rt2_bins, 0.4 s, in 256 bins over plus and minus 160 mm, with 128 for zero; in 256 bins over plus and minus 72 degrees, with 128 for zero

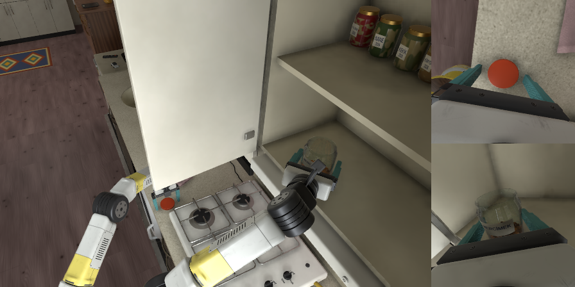R 528 -529 1626, 95 -19 -24, -20 -98 0, 92. L 772 123 902, 0 0 -100, 72 -69 0, 110. Camera -143 -463 2219, 72 24 -65, 31 -95 -1

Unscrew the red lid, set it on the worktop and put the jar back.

0 125 128 128 128 128 128 0 128 128 132 128 128 128 0
